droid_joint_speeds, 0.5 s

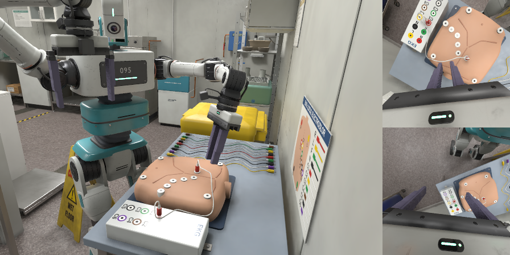R joints -22 136 48 107 135 -91 46, 370 -239 373, 0 0 -100, 0 100 0, 128. L joints 94 15 -92 56 106 -86 111, 574 66 175, -7 -21 -97, -94 34 0, 25. Torso joints 376. Base. Camera 1048 -482 538, -68 65 -34, 68 73 3

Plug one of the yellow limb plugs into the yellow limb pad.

[0.00, 0.00, 0.00, 0.00, 0.00, 0.00, 0.00, 0.00, 0.16, 0.37, -0.22, 0.47, -0.41, -0.07, -0.30, 0.81, 0.000, 0.000, 0.000, 0.000]
